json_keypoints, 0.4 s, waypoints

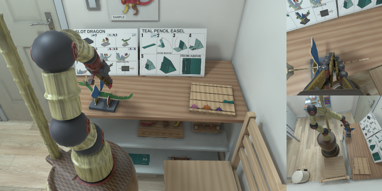R 395 226 917, 47 13 -87, 28 -96 1, 3. Base. Camera -315 -550 1691, 60 47 -65, 59 -81 -4
{"arm": {"points": [337.9, 210.2, 1021.5, 391.6, 236.9, 916.9, 398.0, 214.7, 917.1]}, "base": [0.0, 0.0, 0.000]}

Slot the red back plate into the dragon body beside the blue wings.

{"arm": {"points": [318.8, 231.8, 1007.6, 370.1, 263.8, 903.5, 377.7, 245.3, 903.5]}, "base": [0.2, 0.1, 0.000]}
